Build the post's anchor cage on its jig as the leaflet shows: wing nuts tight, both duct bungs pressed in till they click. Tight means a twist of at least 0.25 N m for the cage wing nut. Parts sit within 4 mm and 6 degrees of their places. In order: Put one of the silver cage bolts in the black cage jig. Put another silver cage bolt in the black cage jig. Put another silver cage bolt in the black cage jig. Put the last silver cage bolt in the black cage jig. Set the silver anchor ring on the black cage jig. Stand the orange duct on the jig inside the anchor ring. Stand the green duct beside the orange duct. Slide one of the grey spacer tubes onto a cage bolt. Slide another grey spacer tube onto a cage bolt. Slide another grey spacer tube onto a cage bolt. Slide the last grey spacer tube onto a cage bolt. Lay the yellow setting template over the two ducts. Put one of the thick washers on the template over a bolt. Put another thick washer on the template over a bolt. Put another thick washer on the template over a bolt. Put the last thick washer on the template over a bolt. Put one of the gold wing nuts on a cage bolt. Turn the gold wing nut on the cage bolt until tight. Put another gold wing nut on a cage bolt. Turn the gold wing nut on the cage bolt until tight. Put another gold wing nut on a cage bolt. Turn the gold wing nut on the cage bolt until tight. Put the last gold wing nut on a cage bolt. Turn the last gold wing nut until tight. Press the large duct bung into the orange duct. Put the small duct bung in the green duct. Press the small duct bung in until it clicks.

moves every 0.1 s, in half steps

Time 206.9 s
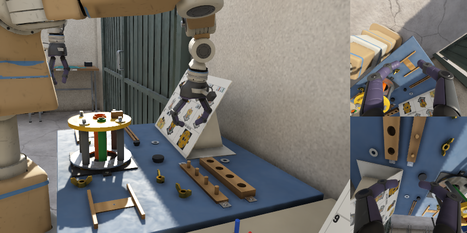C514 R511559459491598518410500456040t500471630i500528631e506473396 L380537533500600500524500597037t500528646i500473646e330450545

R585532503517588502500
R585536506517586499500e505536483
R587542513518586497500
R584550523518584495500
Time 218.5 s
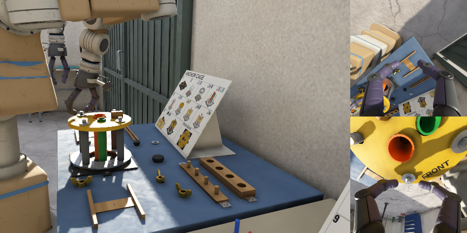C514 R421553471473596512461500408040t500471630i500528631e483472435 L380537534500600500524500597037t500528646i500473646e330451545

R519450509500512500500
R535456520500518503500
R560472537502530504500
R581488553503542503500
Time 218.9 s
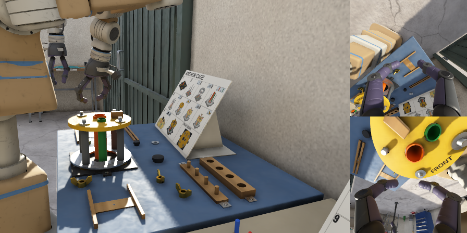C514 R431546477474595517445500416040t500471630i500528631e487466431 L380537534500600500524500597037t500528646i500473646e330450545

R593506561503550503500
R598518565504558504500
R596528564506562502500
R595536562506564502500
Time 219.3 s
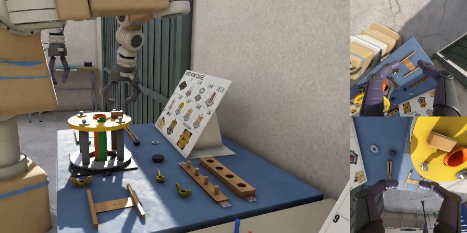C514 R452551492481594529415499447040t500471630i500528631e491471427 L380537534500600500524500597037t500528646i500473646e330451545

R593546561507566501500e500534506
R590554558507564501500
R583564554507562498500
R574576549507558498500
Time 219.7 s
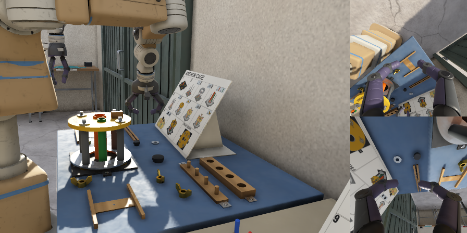C514 R471563505496593537400499491040t500471630i500528631e490480429 L380537534500600500524500597037t500528646i500473646e330450545

R558584540507550498500
R540582527507540498500
R521568513504528498500
R506546502503516497500
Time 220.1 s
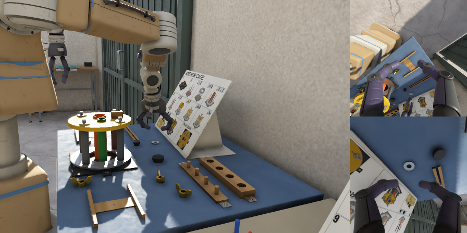C514 R479580511506592539401500516040t500471630i500528631e485492434 L380537534500600500524500597037t500528646i500473646e330450545

R499524499503508497500
R499508499
hold
hold
R498498496
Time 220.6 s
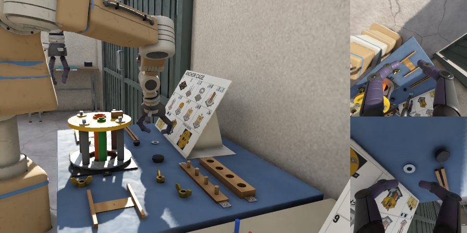C514 R479582511508591540402500519040t500471630i500528631e484495434 L380537534500600500524500597037t500528646i500473646e330450545

hold
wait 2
R498512496
R498528496501502501500
R498534496
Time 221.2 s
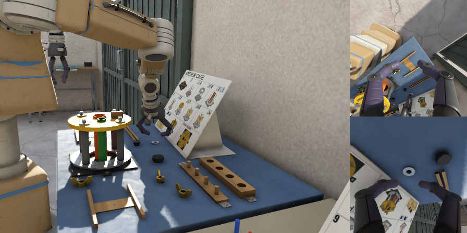C514 R479585511508591540402500519040t500471630i500528631e483497434 L380537534500600500524500597037t500528646i500473646e330450545

R498532496
R498526496
R500516497
R500508497
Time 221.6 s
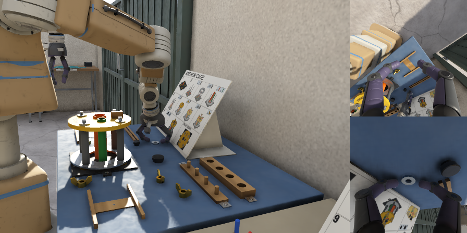C514 R479591511508591540402500519040t500471630i500528631e481501434 L380537534500600500524500597037t500528646i500473646e330450545

hold
hold
Rt500508500i500495500
hold
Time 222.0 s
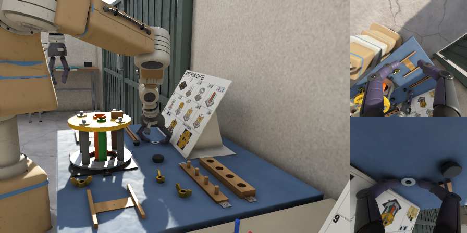C514 R479592511508591540402500519034t500475630i500526631e481502435 L380537534500600500524500597037t500528646i500473646e330450545

Ri500495500
Ri500495500
Ri500495500
Rt500501500i500495500
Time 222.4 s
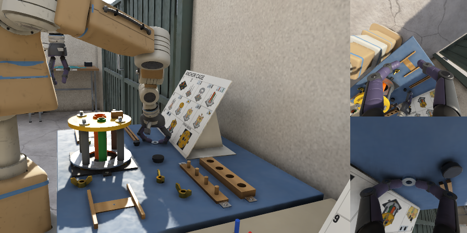C514 R479592511508591540402500519024t500479630i500520631e481502434 L380537534500600500524500597037t500528646i500473646e330450545

Rt500502500i500495500
Rt500499499i500498499
Rt500501498i500496497
Rt500502498
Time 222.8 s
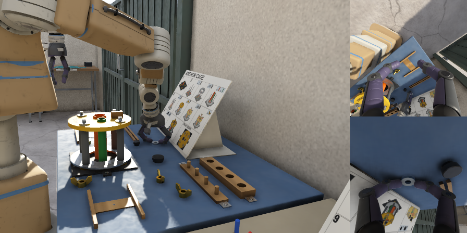C514 R479592511508591540402500519023t500479629i500518630e481502434 L380537534500600500524500597037t500528646i500473646e330450545

Rt500504499i500495499
Ri500495499
hold
Rt500503499i500496499
Rt500502499i500497499
R498490496i500496499
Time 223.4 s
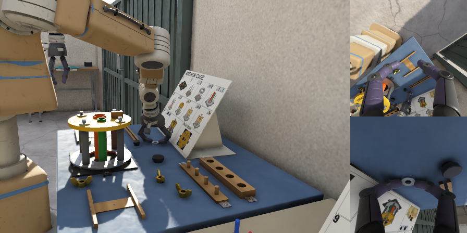C514 R479592511508591540402500519022t500479630i500519630e481502434 L380537534500600500524500597037t500528646i500473646e330450545

R498480496t500503499i500495498
R500474497t500502499i500497499
R500476497t500503499i500497499
R500476497
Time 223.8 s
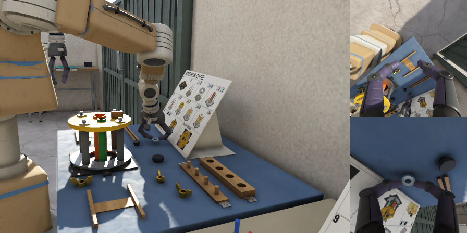C514 R479588511508591540402500519021t500480630i500518631e483499434 L380537534500600500524500597037t500528646i500473646e330450545

R500474497
R498472496500498500500
R497468495
R491452489500496500500e511464499
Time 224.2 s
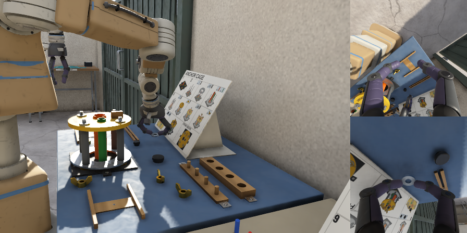C514 R479582511507591540402500519021t500480630i500518631e484496433 L380537534500600500524500597037t500528646i500473646e330450545

R482434478499492501500e521452489
R465418464499486501500i500495498
R449414452500482500500t500503499
R438416443500480500500t500504498i500494497
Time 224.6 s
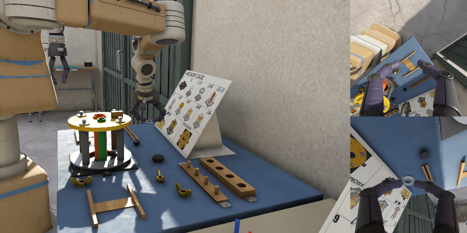C514 R472567505504591541400500510021t500480630i500518631e490485429 L380537534500600500524500597037t500528646i500473646e330450545

R432420435499478501500i500493497
R428426431497478500500t500505498i500492496
R428436431497480500500i500491496e506452487
R429448435499482501500
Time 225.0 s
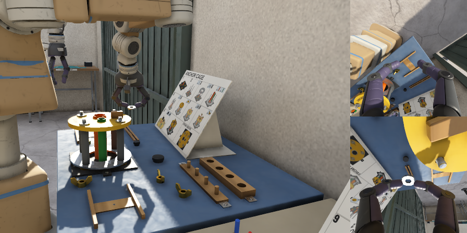C514 R457551491498591541400500495021t500480630i500518631e494475425 L380537534500600500524500597037t500528646i500473646e330451545

R438462443499486501500t500506497
R456482459497492500500
R470496471499494501500
R485502484i500492496
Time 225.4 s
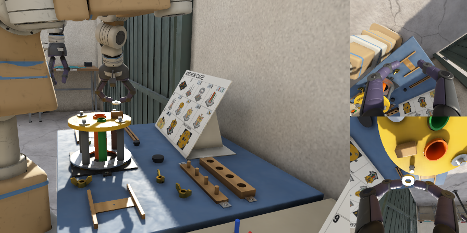C514 R447547482495591540401500487021t500480630i500518631e493471425 L380537534500600500524500597037t500528646i500473646e330451545

R494502492t500504498i500495497
R497500495t500503498i500496498
hold
hold
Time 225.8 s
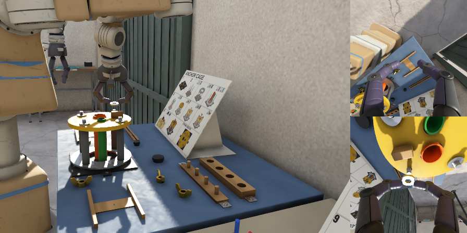C514 R446548481494591540401500487021t500480630i500518631e493472425 L380537534500600500524500597037t500528646i500473646e330451545

Rt500503499
R500500497499500499500
R499512499493500496500
R496522499488500495500e483496522
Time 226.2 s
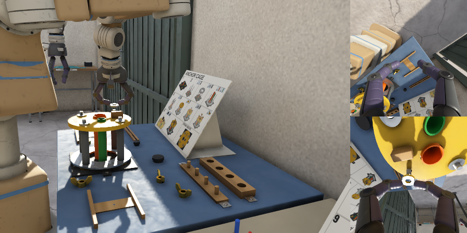C514 R446550481496593537401501487021t500480630i500518631e492472426 L380537533500600500524500597037t500528646i500473646e330451545

R496526499491500498500e484494518
R499522499e493500507
R501520496
R501518496
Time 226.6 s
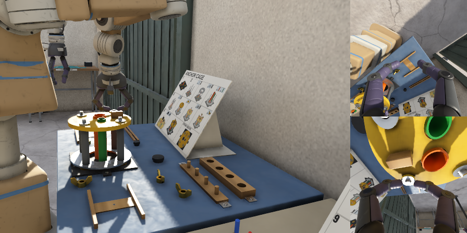C514 R446555481496594534401501487021t500480631i500518631e490472429 L380537534500600500524500597037t500528646i500473646e330451545

R500512497
hold
Ri500495498
Rt500504498i500494498
Rt500503498i500495498
Rt500501499i500498499
R500498497t500499500i500501500
Rt500497500i500504500
Rt500494500i500506500
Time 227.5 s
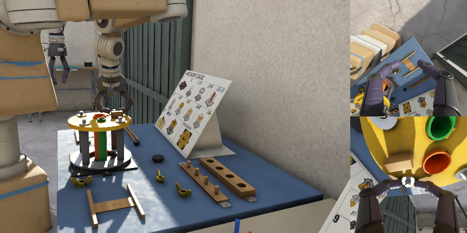C514 R446556481496594534401501487023t500479630i500519630e490473429 L380537534500600500524500597037t500528646i500473646e330451545

Rt500492500i500509500
hold
Rt500497500
hold
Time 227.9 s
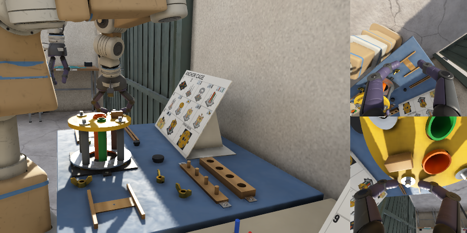C514 R446556481496594534401501487039t500471630i500527631e490473429 L380537534500600500524500597037t500528646i500473646e330451545

Ri500501500
hold
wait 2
R500472497
R500448497
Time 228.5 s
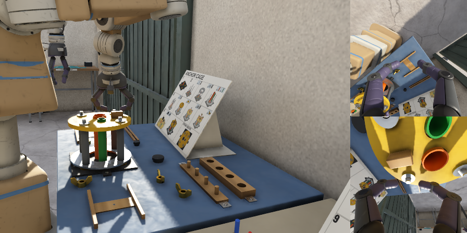C514 R446553482496594535401501487040t500471630i500528631e490472429 L380537534500600500524500597037t500528646i500473646e330451545

R498444496
R498452496
R500470497
hold
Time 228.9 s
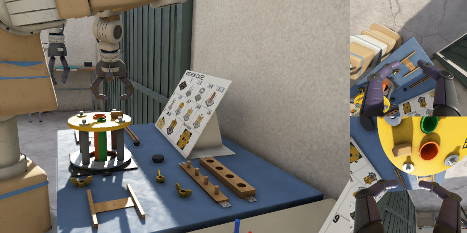C514 R446545481496594535401501487040t500471630i500528631e489465427 L380537534500600500524500597037t500528646i500473646e330451545

hold
hold
hold
B499502491
B498505476
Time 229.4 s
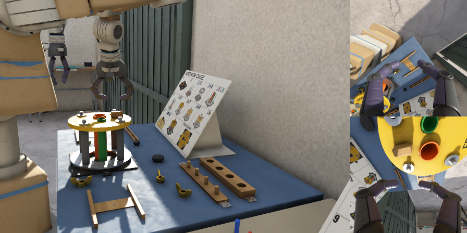C514 R446545481497594534401501488040t500471630i500528631e489465426 L380537534500600500525500597037t500528646i500473646e331451546

B497507460
B496510446
B495512437
B495513431
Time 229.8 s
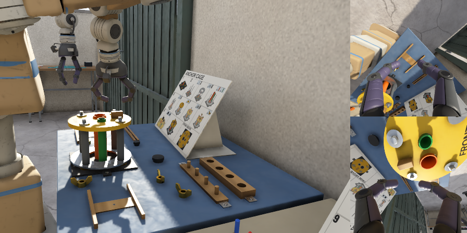C514 R449545472502594535400501502040t500471630i500528631e484465412 L392537534500600500539500592037t500528646i500473646e345451553

B495513432
B496512439
R500498497 B496509450
B497506464
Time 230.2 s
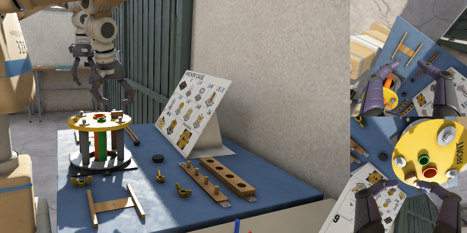C514 R452545462508594534402501520040t500471630i500528631e475465396 L407537533500600500555500584037t500528646i500473646e364451560

B499504480
hold
hold
hold
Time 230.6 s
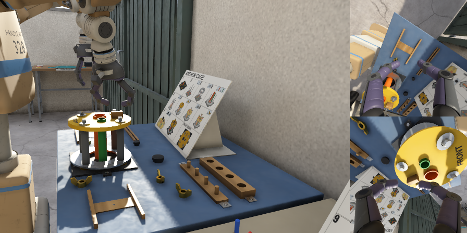C514 R452545459509594533403501524040t500471630i500528631e473465393 L410537532500600500558500582037t500528646i500473646e368451561

hold
hold
Rt500495506i500507506
Rt500482514i500521515
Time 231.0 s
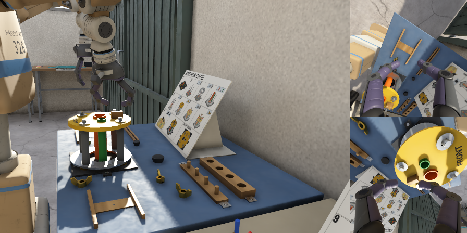C514 R452545459509594533403501524043t500470632i500529632e473465393 L410537532500600500558500582037t500528646i500473646e368451561

Rt500467516i500532516
Rt500466510i500534510
Rt500475502i500526502
Rt500486499
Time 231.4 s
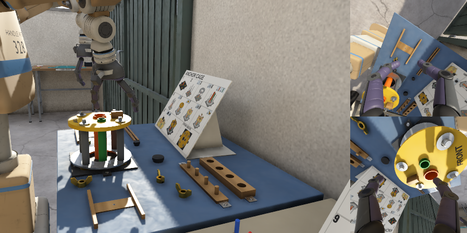C514 R452545459509594533403501524119t500432647i500568648e473465393 L410537532500600500558500582037t500528646i500473646e368451561

hold
Rt500497499
R502496494t500506500i500493500
R515492484500494500500t500512500i500488500
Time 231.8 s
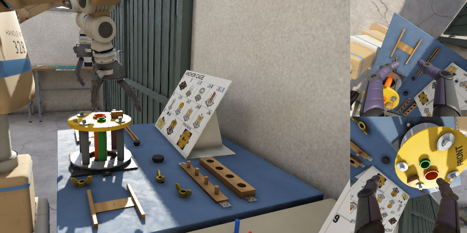C514 R453545459509594533403501523123t500429647i500569647e473465393 L410537532500600500558500582037t500528646i500473646e368451561

R529488470499488501500t500512500i500489500
R548498452497480500500t500509499i500489499
R566510438496472499500t500506500i500489500
R579522426494464500500t500505500i500489500
